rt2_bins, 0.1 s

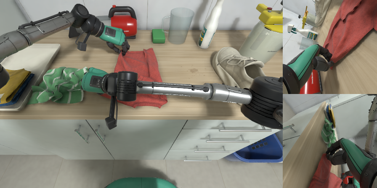R 459 165 900, 58 13 -80, 11 97 24, 0, tips 17 46 122, 23 57 125, 6 51 123, -10 43 56, -22 42 51. L 674 96 905, 38 -11 -92, 11 99 -7, 0, tips 16 -42 123, 24 -56 125, 7 -55 124, -10 -43 56, -22 -42 51. Base. Head 0 46. Camera 131 0 1293, 60 0 -80, 0 -100 0

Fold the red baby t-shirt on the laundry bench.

0 128 127 131 127 129 129 255 128 128 128 128 127 127 128 128 128 128 128 128 128 128 128 128 128 128 129 128 129 255 128 128 128 128 128 128 128 128 128 128 128 128 128 128 128 128 128 128 128 128
